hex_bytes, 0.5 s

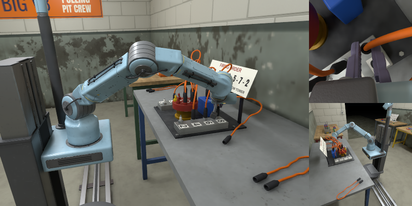R 282 340 919, 15 71 69, 98 -1 -20, 14. Base. Camera 1297, -1 33 94, 100 3 0

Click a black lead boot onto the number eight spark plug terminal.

8218017D9800800800FE3800800800
